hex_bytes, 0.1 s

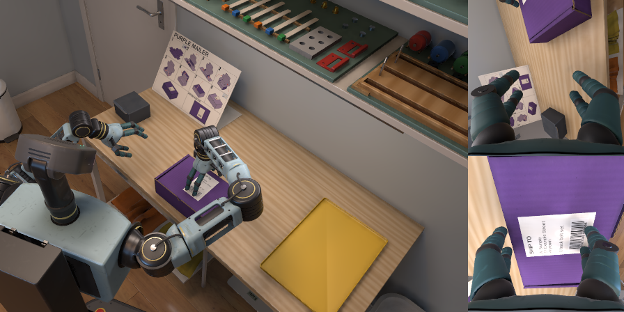R -15 1153 949, -1 100 -1, -67 -1 -74, 112, tips 19 -66 131, 19 66 131, -19 66 131, -19 -66 131. L -274 1072 1044, 65 67 35, -59 74 -31, 79, tips 18 48 131, 19 -48 131, -19 -47 131, -19 48 131. Base. Camera 2031, 6 73 68, 100 -8 0

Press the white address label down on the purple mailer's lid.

80D8017F380080080000C800800800800800800800800800800800800800800800800800800491800800800800800800800800800800800800800800800
